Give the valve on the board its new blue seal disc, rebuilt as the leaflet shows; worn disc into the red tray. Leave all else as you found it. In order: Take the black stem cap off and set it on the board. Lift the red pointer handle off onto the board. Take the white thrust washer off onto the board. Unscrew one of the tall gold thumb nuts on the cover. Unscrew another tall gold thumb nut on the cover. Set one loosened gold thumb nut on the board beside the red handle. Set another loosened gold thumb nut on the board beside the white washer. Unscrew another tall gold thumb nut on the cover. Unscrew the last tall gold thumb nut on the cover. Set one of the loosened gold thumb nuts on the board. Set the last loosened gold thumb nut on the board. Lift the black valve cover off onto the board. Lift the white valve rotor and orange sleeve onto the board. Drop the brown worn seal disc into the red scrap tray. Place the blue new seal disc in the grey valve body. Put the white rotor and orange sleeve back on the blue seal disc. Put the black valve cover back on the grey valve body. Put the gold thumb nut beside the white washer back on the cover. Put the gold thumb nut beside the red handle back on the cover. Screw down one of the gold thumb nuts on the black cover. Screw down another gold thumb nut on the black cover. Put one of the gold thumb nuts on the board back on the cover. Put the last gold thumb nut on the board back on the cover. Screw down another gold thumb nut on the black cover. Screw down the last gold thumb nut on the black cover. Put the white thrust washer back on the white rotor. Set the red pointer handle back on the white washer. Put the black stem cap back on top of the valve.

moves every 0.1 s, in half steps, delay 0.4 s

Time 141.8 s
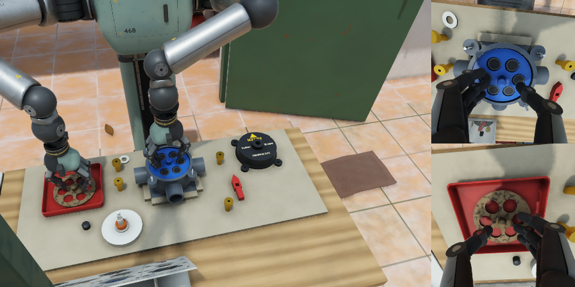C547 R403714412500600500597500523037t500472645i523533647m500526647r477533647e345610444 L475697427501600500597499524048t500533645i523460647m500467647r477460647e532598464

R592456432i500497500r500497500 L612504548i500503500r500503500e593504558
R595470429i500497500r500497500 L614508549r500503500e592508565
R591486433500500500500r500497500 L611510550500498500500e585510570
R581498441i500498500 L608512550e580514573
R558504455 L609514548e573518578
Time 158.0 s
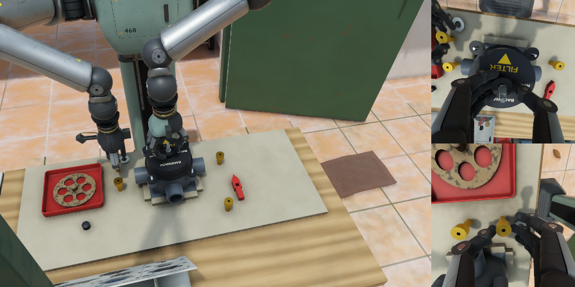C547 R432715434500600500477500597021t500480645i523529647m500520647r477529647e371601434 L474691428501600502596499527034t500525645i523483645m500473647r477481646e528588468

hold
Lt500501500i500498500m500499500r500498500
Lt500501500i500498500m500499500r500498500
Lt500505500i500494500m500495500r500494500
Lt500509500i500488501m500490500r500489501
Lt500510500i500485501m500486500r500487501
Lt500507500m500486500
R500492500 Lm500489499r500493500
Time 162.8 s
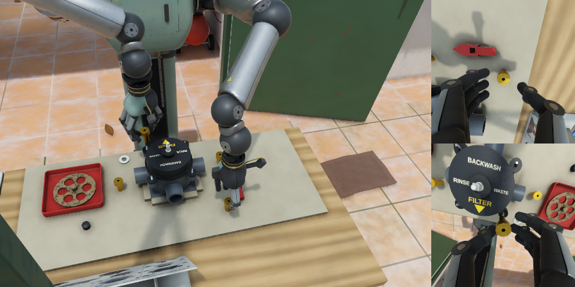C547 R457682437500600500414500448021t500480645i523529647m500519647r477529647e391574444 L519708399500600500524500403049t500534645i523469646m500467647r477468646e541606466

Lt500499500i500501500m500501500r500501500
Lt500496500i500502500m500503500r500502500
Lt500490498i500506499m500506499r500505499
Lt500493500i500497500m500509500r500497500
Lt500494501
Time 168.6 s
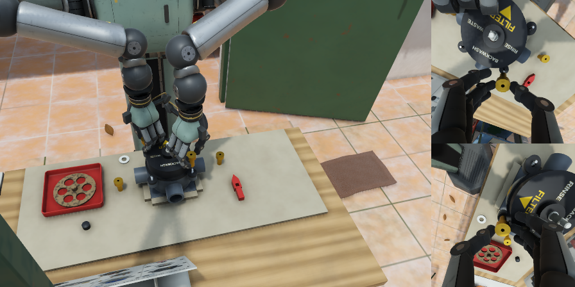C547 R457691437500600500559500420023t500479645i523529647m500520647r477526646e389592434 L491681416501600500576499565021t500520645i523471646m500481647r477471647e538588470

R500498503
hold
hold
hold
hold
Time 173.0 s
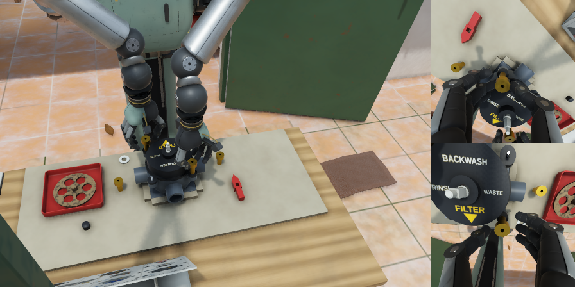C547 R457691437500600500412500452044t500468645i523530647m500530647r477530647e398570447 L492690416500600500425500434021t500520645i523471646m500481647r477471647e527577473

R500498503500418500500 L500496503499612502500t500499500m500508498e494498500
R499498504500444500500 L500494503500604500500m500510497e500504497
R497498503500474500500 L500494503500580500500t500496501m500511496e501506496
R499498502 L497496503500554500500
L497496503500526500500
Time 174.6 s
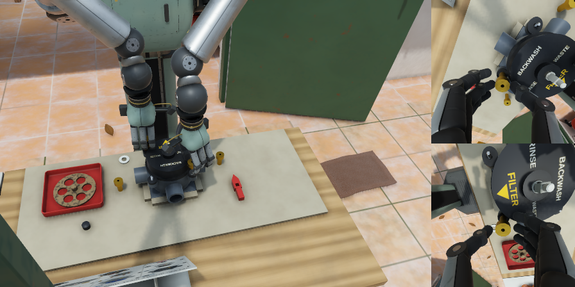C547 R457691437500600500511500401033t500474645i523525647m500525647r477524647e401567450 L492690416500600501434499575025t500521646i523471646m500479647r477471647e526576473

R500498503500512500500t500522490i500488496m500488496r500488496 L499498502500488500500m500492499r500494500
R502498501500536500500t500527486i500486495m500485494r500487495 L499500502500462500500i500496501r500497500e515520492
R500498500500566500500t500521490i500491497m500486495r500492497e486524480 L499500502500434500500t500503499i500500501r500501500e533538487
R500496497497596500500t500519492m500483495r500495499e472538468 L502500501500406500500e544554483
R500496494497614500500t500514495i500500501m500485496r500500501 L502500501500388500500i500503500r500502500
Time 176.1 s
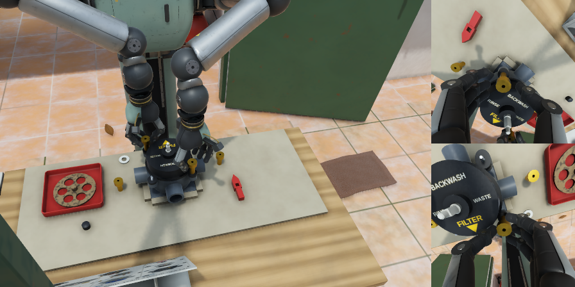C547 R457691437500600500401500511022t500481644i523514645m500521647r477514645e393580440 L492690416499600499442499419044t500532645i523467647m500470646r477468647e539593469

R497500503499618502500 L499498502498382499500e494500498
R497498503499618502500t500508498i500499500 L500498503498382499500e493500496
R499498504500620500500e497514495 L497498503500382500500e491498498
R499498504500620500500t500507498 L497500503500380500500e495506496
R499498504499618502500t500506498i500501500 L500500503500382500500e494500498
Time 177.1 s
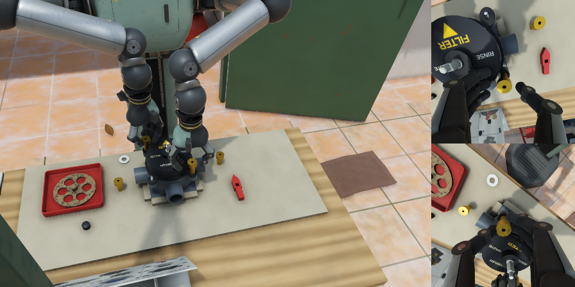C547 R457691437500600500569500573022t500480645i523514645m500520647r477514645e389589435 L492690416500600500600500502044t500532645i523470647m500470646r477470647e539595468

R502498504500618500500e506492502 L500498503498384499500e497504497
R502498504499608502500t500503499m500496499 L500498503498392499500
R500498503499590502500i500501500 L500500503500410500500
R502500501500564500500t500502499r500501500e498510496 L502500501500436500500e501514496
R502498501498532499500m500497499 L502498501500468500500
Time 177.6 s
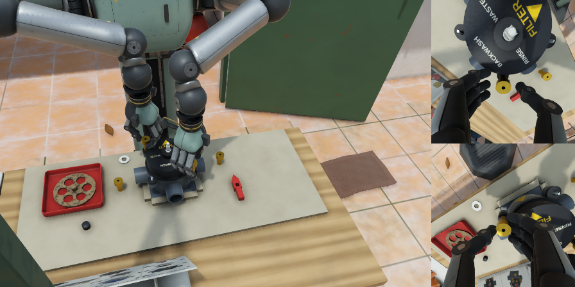C547 R457691437500600500595500468022t500480645i523516646m500520647r477516646e389592434 L492691416500600501541499591044t500532645i523470647m500470646r477470647e539595468

R500498503m500497499
R500498503500500500500t500505499m500496499r500499500
Rt500507498i500498499m500495498r500498499
Rm500494498
Rt500504499i500499500m500497499r500499500 Lt500497500i500504500m500502500r500503500
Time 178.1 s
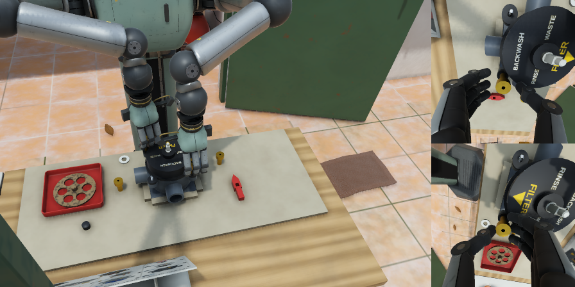C547 R457691437500600500551500414023t500479645i523517646m500520647r477517646e389592434 L492691416500600501472499596044t500532645i523470647m500470646r477470647e540598467

Rt500501500i500501501m500499500r500501501 Lt500493500i500507500m500506500r500507500
Rt500499500i500502501m500501500r500502501 Lt500490500i500510500m500509500r500510500
Rt500499500i500502500m500501500r500502500 Lt500489500i500506500m500511500r500510500
Rt500498500i500502500m500501500r500502500 L500498503500502500500t500495500i500506500m500505500r500505500
Ri500503500m500502500r500503500 Lt500495500i500504500m500505500r500504500
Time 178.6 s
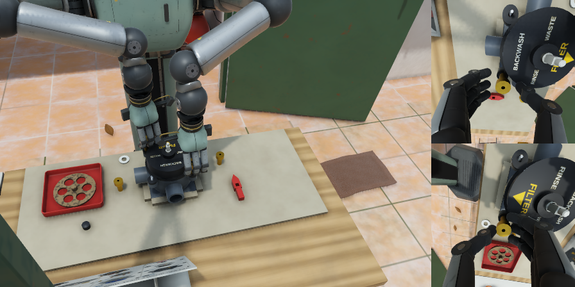C547 R457691437500600500552500414023t500480645i523516646m500520647r477516646e389593434 L492690416500600501472499596041t500530645i523473647m500471646r477472647e540598467

R500500503500490500500t500495500i500505500m500504500r500505500 Lt500493498i500504499m500502499r500503499
R499500502500464500500t500493500i500508500m500506500r500508500 Lt500484494i500507497m500507498r500507497
R499498502500436500500t500495500i500507500m500504500r500507500 L502498501498510499500t500481491i500509496m500510496r500509496
R500498503500408500500e505484507 L502498501498532499500t500485494i500506498m500509497r500506498
R500500503500388500500 L501496498499562502500m500510497
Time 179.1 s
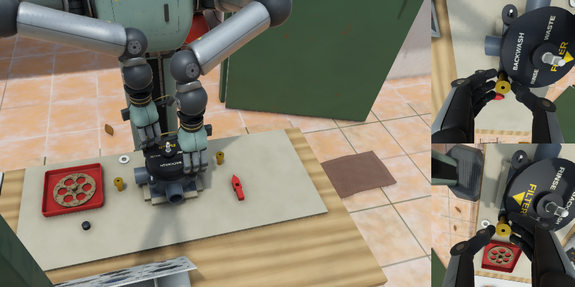C547 R457691437500600500553500415027t500477645i523519646m500522647r477518646e389592434 L492690416500600501473499596024t500522645i523481647m500480647r477481647e540598467

R499498502500382500500e506480508 L501496498500592503500t500488496e489478504
R499498502503380500500 L501496498500612500500t500489497i500500501r500500501
R499498502503382500500e508480509 L500496497500618500500t500490497i500499501m500509498r500499501
R499500502501380498500 L498496499500622500500t500492497i500498501m500507498r500498501
R499498502501380498500e508480509 L498496499499620502500t500494498i500497501m500505499r500497501e482470505
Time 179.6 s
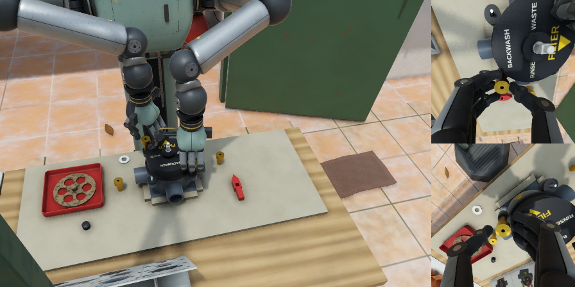C547 R457691437500600499599500488037t500472645i523526647m500527647r477526647e390588436 L492691416500600501517499599021t500518644i523489644m500479646r477489644e539596468

R499498502500380500500 L498496499499620502500t500496498i500497501m500504499r500497501
R499498502500382500500e512480511 L498496499500620500500t500497499i500497501r500497501
R500500503501380498500 L497498500500622500500t500498499r500497501
R499500502501380498500e511480512 L499496502500620500500t500497499m500505499e475472507
R497498503501380498500 L497498503500620500500t500496499r500499500
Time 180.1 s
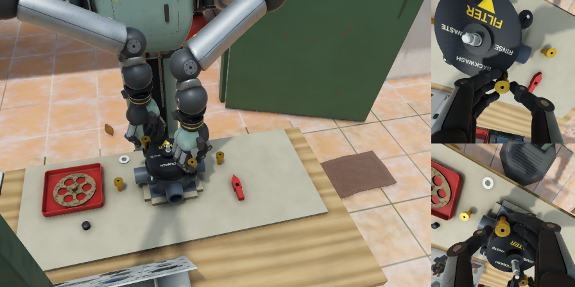C547 R457691437500600500555500583037t500472645i523526647m500527647r477526647e392583438 L492690416500600500595500531022t500519645i523487645m500479647r477487645e536588470

R497498503500378500500 L499498502500622500500t500494499r500501500e471472506
R499498502500380500500 L500498503502620501500t500494498
R500498503501386498500e514480515 L500496503502614501500i500501499m500506498
R500498503501386498500 L500498503500612500500t500496499i500501500m500505499e483488504
R499498502500386500500 L500498503500614500500t500497499i500499500m500504499e490494502
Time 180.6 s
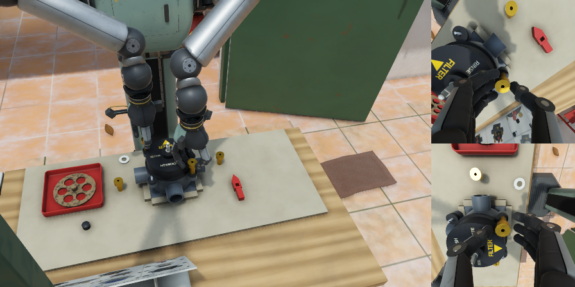C547 R457691437500600500448500586037t500472645i523526647m500527647r477526647e394577442 L492691416500600499568499426022t500520645i523485646m500480647r477484646e529580472

R500498503500388500500 L500498503500612500500r500499500e494498500
R500498503501388498500 L500498503500612500500t500498499e498502499
R500498500501388498500e507494504 L500498503499612502500e498502499
R499498502501386498500e504502498 L500498503500614500500m500505498e498502499
R500500503500386500500e501506496 L500498503500614500500t500495498i500501500m500506498r500501500e500504497
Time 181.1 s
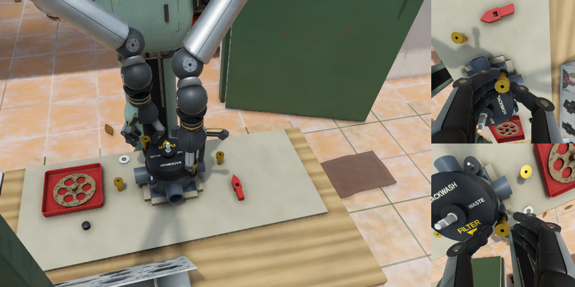C547 R457691437500600500400500495037t500472645i523526647m500527647r477526647e398571446 L492690416500600500468500405022t500520645i523485646m500479647r477485646e525576473

R500498503500386500500e501506496 L500498503500614500500t500493498i500502500r500502500e500506497
R500498503502388501500 L500498503500614500500t500492497m500506498e500504497
R499498502501404498500 L502496501500612500500t500492498e495502496
R500498503501426498500 L502496501502610501500t500494499m500505499e497504497
R500498503500454500500 L502498501500598500500t500495499e504510495
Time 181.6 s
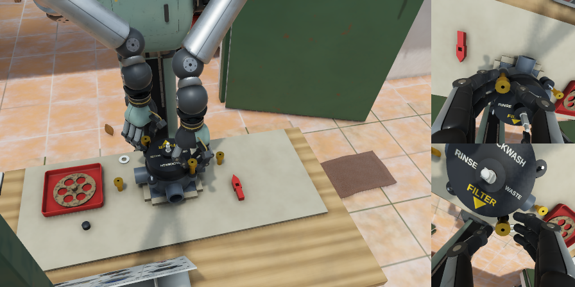C547 R457691437500600500446500416037t500472645i523526647m500527647r477526647e399570447 L492691416500600500404500471022t500520645i523485646m500480647r477485646e525576473

R502500501500482500500 L502498501500580500500t500496499i500499500m500504499r500499500
L502498501500548500500t500497499i500498500m500504499r500498500
R499498502500500500500 L502498501500518500500m500503499
Lt500497499
hold
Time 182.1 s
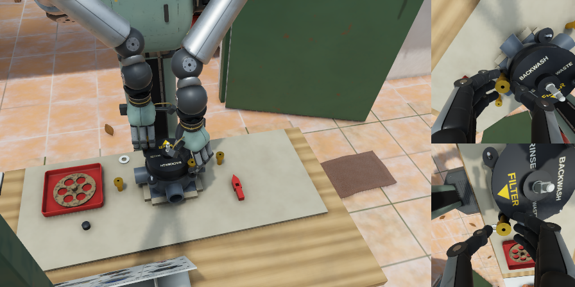C547 R457691437500600500512500401037t500472645i523526647m500527647r477526647e401568449 L492690416500600501428499569022t500520645i523486646m500480647r477486646e525576473

Rt500502499i500499500m500498499r500499500 Lt500497499
Rt500506499i500496500m500495499r500496500 Lt500499500m500501500
R502500501i500495500m500494500r500495500 Lt500499500m500499500
Rt500505500i500495500r500495500 Lt500501500
Rt500505500i500495500m500495500r500495500 Li500499500m500499500r500499500
Rt500501500i500499500m500499500r500499500 Lt500501500i500498500m500498500r500498500
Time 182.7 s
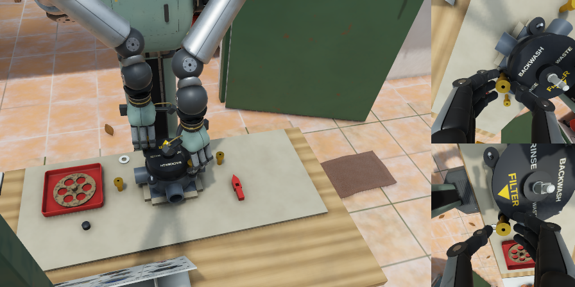C547 R457691437500600500513500401033t500474645i523525647m500525646r477525647e401568449 L492690416500600501433499574023t500521645i523484646m500480647r477484646e524576473

R499500502500502500500t500514495i500494498m500492498r500494498 Lt500502500i500497500m500497500r500497500
R499500502500520500500t500525488i500488495m500486495r500488495 L500498503500482500500t500506499i500493500m500494500r500493500e515516492
R499498502499546502500t500526487i500487495m500485494r500488495 L499498502500454500500t500507499i500492501m500494500r500492501e532532488
R501498498499576502500t500523489i500491497m500484494r500491497e484526478 L499500502500424500500t500505500i500493501m500497500r500493501e544550483
R501498498497604500500t500519492i500497500r500497500e471542466 L500502503500398500500t500502500
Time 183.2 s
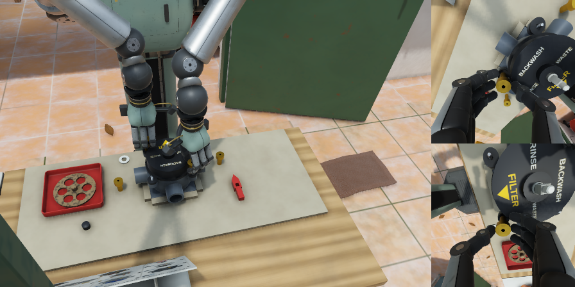C547 R457691437500600500512500401025t500478645i523520646m500521647r477520646e401568449 L492690416500600501433499574027t500523646i523483646m500478647r477483646e524576473

R500496494497618500500t500515494i500501501m500483495r500500501 L500500500498384499500
R498496496498622499500t500513496i500503502m500487497r500503502 L497500500500380497500r500498500
R497496497498622499500t500511496i500504502m500488497r500504502 L497498503500382500500i500499500r500499500
R497498497499622502500t500509497i500504502m500490497r500504502e489522485 L499498504500382500500
R496498499499620502500t500506498i500504502m500491498r500504502 L499500502500382500500e509524492
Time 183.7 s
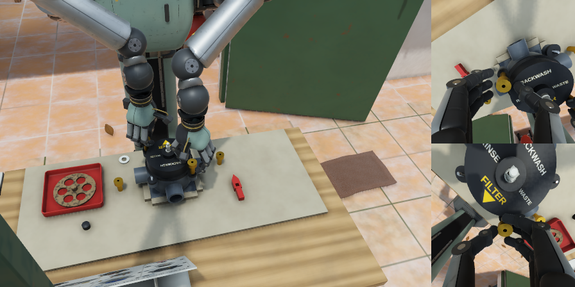C547 R457691438500600500451500413021t500483643i523507642m500522647r477508642e398573445 L492690416499600500402499519038t500529645i523475647m500473647r477475647e533584471

R497498500499618502500t500504498i500505501m500493498r500504501 L499500502498384499500
R496498502499616502500t500502499m500494498r500504501 L497498503500386497500
R496498502499618502500t500502500i500504501r500504501e492522488 L497498503501384498500e504524493
R499498502498618499500t500504499i500502500m500494498 L499498502500384500500e502518494
R499498502497618500500t500508498i500499500m500493498r500499500 L500498503498384499500e498508496
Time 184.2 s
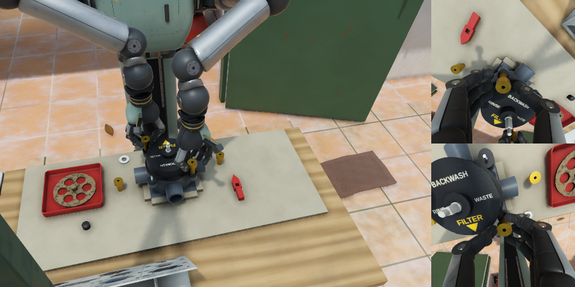C547 R458691437500600500400500506022t500481644i523513645m500521647r477513645e393579440 L492690416499600500439499420038t500529645i523474647m500473647r477474647e538592469

R499498504499618502500t500509497i500498499m500492498r500498499 L500498503498382499500e494500498
R500498503500620500500t500510497i500497500r500497499 L497498503500380500500e491496498
R500498503500620500500t500509497m500492498e497514495 L497498503500380500500e494502498
R499498504499620502500t500508497i500499500r500499500 L500498503500380500500e494500498
R500498506499620502500t500506498m500493498 L500498503500382500500e497504497
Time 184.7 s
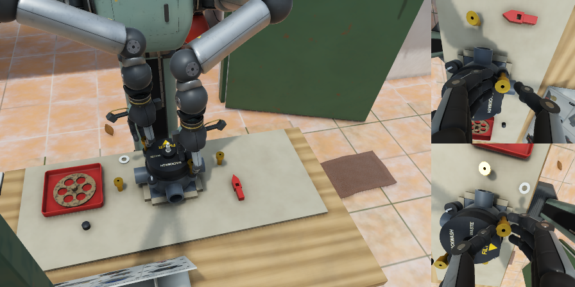C547 R457691437500600500461500592022t500480645i523516645m500520647r477516646e391585437 L492690416500600499542499409038t500529645i523474647m500473647r477474647e540596468

R502498504498618499500t500505498i500502500m500494498r500502500 L500498503498382499500e494500498
R502498504498618499500t500504499m500495499r500502501 L500500503498382499500e494500498
R502498504500618500500t500503499i500502501r500502501 L500498503500382500500e496500499
R503498503499618502500t500505499e504506498 L500498503500382500500e498504496
R503498503499620502500t500506498m500494498e506498500 L500498503500382500500e497504497
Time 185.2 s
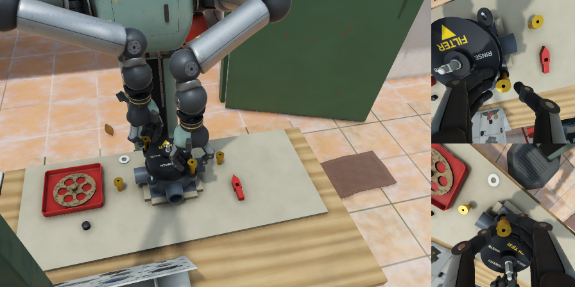C547 R457691437500600500567500575021t500480645i523514645m500520647r477514645e389589435 L492690416500600500600500499038t500529645i523474647m500473647r477474647e539596468

R500498503499620502500e505490504 L500498503498382499500e498506496
R500498503500620500500t500505498m500495499e502498501 L500498503498380499500e498504499
R500498503498604499500m500496499 L500498503500396500500
R500498503498582499500 L502498501500418500500
R502498501500552500500t500504499 L502500501500448500500
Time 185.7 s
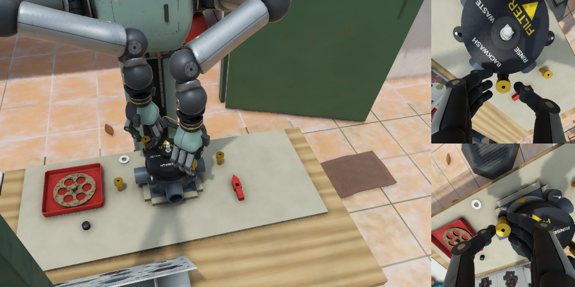C547 R457691437499600500593501462022t500480645i523516646m500519647r477516646e389592434 L492690416501600501535499594038t500529645i523474647m500473647r477474647e539596468

R502498501500522500500 L500500503500478500500e498502499
hold
R500498503499500502500
hold
R502498501500500500500 Lt500499500i500501500m500501500r500501500
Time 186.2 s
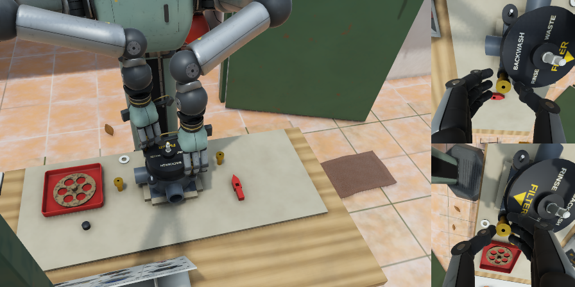C547 R457691437500600500552500415022t500479645i523516646m500519647r477516646e388594434 L492690416500600501471499596038t500529645i523474647m500473647r477474647e540598468

Rt500502499m500498499 Lt500495500i500504500m500505500r500504500
Rt500500499m500501500 L502498504t500494500i500505500m500506500r500506500
Rt500499500i500501500r500501500 Lt500494500i500505500m500506500
Rm500501500 Lt500494500i500505500m500506500r500506500
Rt500499500i500502500m500501500r500502500 L502500501t500495498i500503499m500503499r500503499
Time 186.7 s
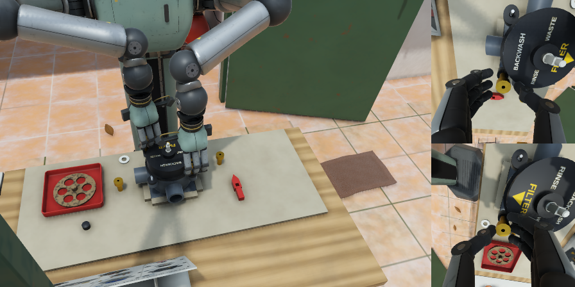C547 R457691437500600500552500414022t500479645i523516646m500519647r477516646e389594434 L492690416500600501471499596037t500528645i523474647m500474647r477474647e540598468

Rt500498500i500503500m500502500r500503500 Lt500487495i500506498m500507498r500507498
R500500503500482500500t500495500i500507500m500505500r500507500 L500500503500518500500t500480491i500510496m500511496r500509496
R500500503500456500500t500494499i500508500m500506499r500508500e505488504 L500498503500544500500t500481492i500508497r500508497
R499498502500426500500 L500498500500574500500t500483493i500506498m500512496
R499498502500400500500t500498500m500502500 L501496498499600502500t500485495i500502500m500513496r500502500e487478502
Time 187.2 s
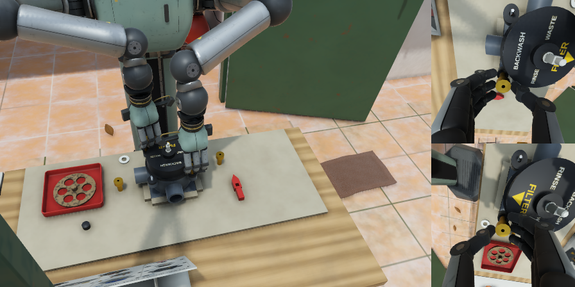C547 R457691437500600500552500414026t500477645i523517646m500521647r477517646e389594434 L492690416500600501472499596024t500522645i523481646m500480647r477482646e540598468

R499500502502386501500t500499500i500502500r500502500 L501496498499614502500t500487496i500500501r500500501
R499498502502382501500e506480508 L498496499500618500500t500489496i500499501m500512496r500499501e482472505
R500498503501380498500 L498496499500622500500t500491497i500498501m500510498r500498501
R499498502501382498500e505480510 L498496499500620500500t500493498i500497501m500508498r500497501e479470506
R499500502501382498500 L497498500500618500500t500496498i500496501m500507498r500496501
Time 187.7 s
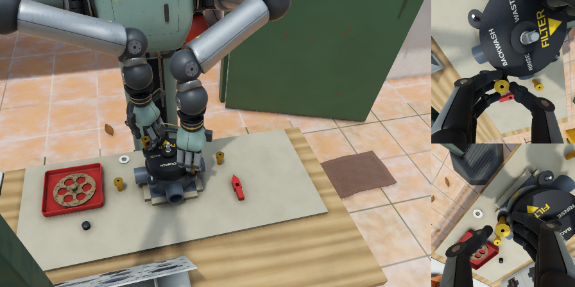C547 R457691437500600500592500461037t500472645i523525646m500527646r477525646e389591435 L492691416500600501532499595021t500518644i523490643m500479647r477490643e539595468

R499498502500382500500e511480509 L499498502500620500500t500497499i500496501m500506498r500496501
R497498503500380500500 L499498502502620501500t500498499i500496501
R500498503501380498500e509478511 L500498503502618501500t500497499i500498501m500507498e473472506
R500500503503380500500 L499496502500620500500t500494498i500500501m500508498r500501500
R499498502500382500500 L500496503500620500500t500492498i500502500m500509498
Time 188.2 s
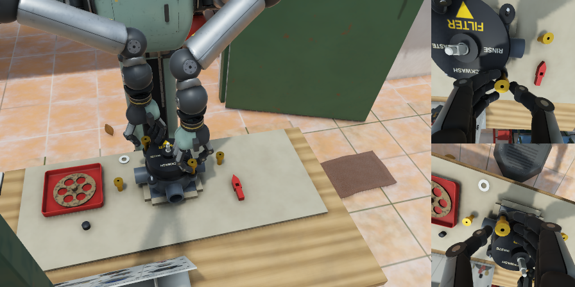C547 R457691437500600500575500566037t500472645i523526646m500527647r477526646e391586437 L492691416501600500599499512022t500519645i523486645m500479647r477487645e535587470

R499498502500384500500e511480512 L500498503500618500500t500492497i500502499e472476507
R499498502501384498500 L500498503499614502500i500502499r500502499
R499498504501386498500e512480513 L500496503500612500500t500494498i500501500m500508498r500501500e487492502
R500498503501386498500 L502498504500614500500t500495498m500507498r500500501e497502497
R500498503500388500500 L502498504500612500500t500496499i500499501r500499501e498502499
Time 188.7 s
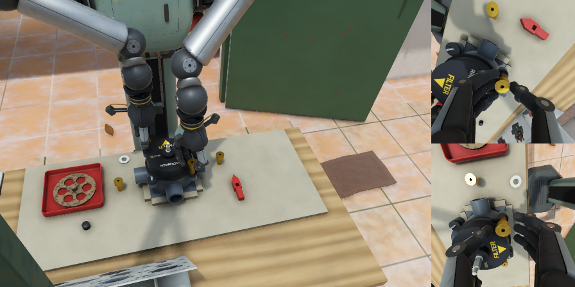C547 R457691437500600500463500593037t500472645i523526646m500527647r477526646e394579441 L492691416500600500544500410021t500519645i523485646m500480647r477486645e527578473

R500498503500388500500 L502498504500612500500m500506498e496500499
R500498503501388498500 L502498504500612500500t500497499i500498500r500498500e497504497
R500500503501388498500 L502498504500612500500t500497499i500498500m500505499e503506497
R499498502500386500500 L500498503500614500500t500497499m500504499e498504496
R502498501500388500500e506500500 L502498501500612500500t500496499m500505499e495504496
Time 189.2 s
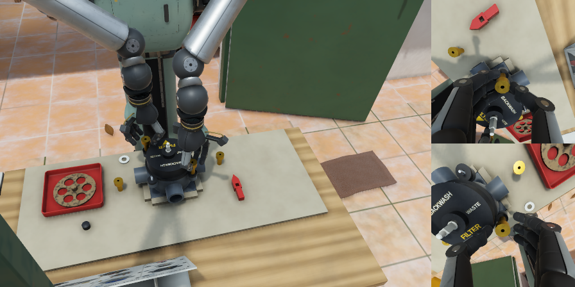C547 R457691437500600500401500512037t500472645i523526646m500527647r477526646e397573445 L492691416500600500443499418022t500520645i523485646m500480647r477486646e525576474

R502498501501388498500 L503498503500612500500t500493498i500501500m500506498r500501500e501506496
R500498503501386498500e495510493 L500498503500612500500t500492498i500502500r500502500e500506497
R500498503500388500500 L500498503500612500500e497504497
R500500503500408500500 L503498503500592500500r500501500e502510494
R500498503500430500500 L503498503500570500500t500495499i500499500m500505499r500499500e512516492
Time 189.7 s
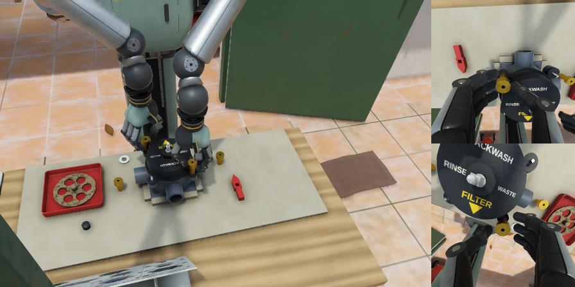C547 R457691437500600500440500420037t500472645i523526646m500526647r477526646e399570448 L492691416499600500400499509022t500521645i523484646m500481647r477484646e525576474

R502498501500462500500 L503498503500538500500t500496499
R502498501502486501500 L503498503500514500500t500497499i500498500m500504499r500498500
hold
Lt500498499
Rt500502500i500499500m500498500r500499500 Lm500503499
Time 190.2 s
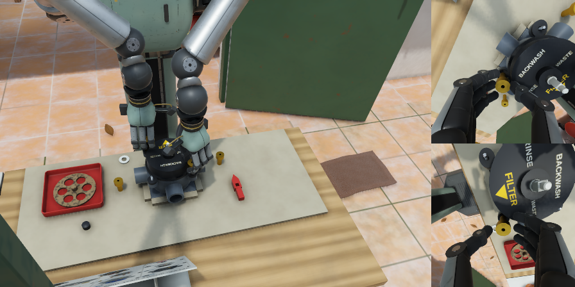C547 R457691437500600500512500401037t500472645i523526646m500526647r477526646e401568449 L492690416500600500433499574022t500520645i523485646m500480647r477485646e527577473

Rt500505500i500496500m500495500r500496500 Lt500499500m500501500
R499500504m500495500 L502498501500498500500t500499500m500499500
R497500503498502499500t500505500i500496500m500495500r500496500 Lt500501500
Rt500505500i500496500m500495500r500496500 Li500499500m500498500r500499500
Rt500505500i500496500r500496500 Lt500501500i500498500r500498500
R502498501500504500500t500501500i500499500m500499499r500499500 L500500503500496500500t500503500i500496500m500496500r500496500
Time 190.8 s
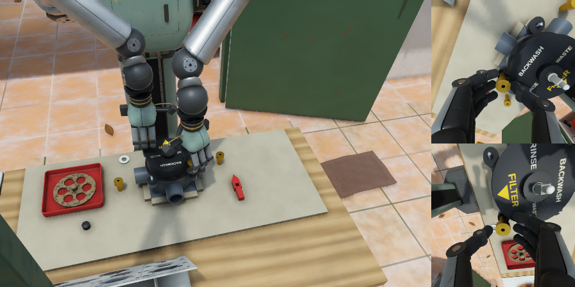C547 R457691437499600500513500401032t500474645i523524646m500524647r477524646e401568449 L492690416500600501434499575023t500521646i523483646m500480647r477484646e527577473

R500498503500526500500t500510497i500497499m500494498r500497499 L500500503500474500500t500506499i500493500m500494499r500492500
R500498503500554500500t500519492i500492497m500488496r500492497 L500498503500444500500t500507499i500492500r500492500e525528490
R502500501500586500500t500523490i500490497m500486496r500490497e483530474 L499498502500414500500t500504500r500494501e536542486
R503498500499608502500t500516493i500494498m500488496r500495498e475544465 L500500503500394500500t500501500m500499500
R500498497497616500500t500516493i500496499m500485495r500496499 L499500502498386499500i500498501
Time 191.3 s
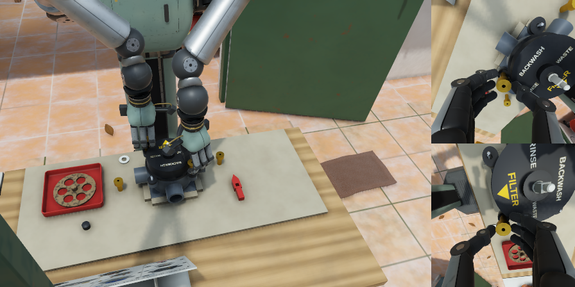C547 R457691437500600500511500401025t500478645i523520646m500521647r477520646e400568449 L492690416500600501433499574027t500523646i523482646m500478647r477482646e527577473

R500498497497620500500t500515494m500486496 L499500502498382499500r500499500
R497498497499622502500t500513495i500500501r500500501 L499498502500380500500
R497498497499620502500t500511496i500502501m500489497r500502501e489522485 L499498502500380500500
R497498497499620502500t500509497i500503502m500490498r500503502 L499500502501382498500
R496498499499616502500t500507498i500504501m500492498r500504501 L497500503501388498500e502518494
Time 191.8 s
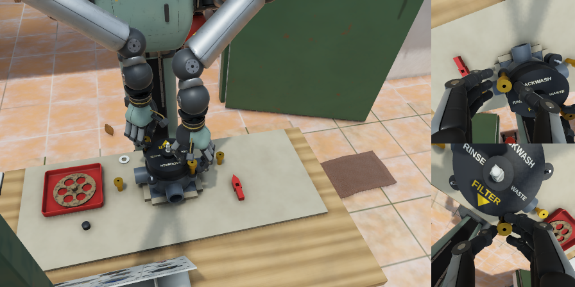C547 R457691438500600500428500431020t500482644i523511643m500521647r477511643e394577442 L492690416499600500400499491037t500529645i523473646m500473646r477474647e536587470

R494498500497618500500t500505498i500504501m500492498r500504501 L497498503500384500500
R494498500497618500500t500504499m500493498e491520489 L497498503498384499500
R496498502499620502500i500502501m500493498r500502501 L499498502498382499500e502522491
R496498502499618502500t500506498m500493498 L499498502500382500500e494506495
R497498503499618502500t500507497 L499498502500380500500e493502496
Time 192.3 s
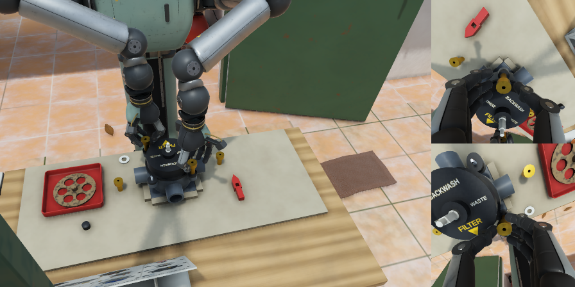C547 R458691437500600501403500524021t500482644i523513645m500521647r477513645e392582439 L493691416499600500454500411037t500528645i523473647m500473647r477474647e539593469

R497498503500622500500i500499500m500492498r500499500e495514493 L497498503500380500500e493502496
R497498503500622500500t500507498m500493498 L499498504500380500500e493502496
R498498506499618502500e498514493 L499498504500382500500e491498498
R499498504499618502500 L500498503498382499500e493502496
R499498504499618502500 L500498503498382499500e493500496
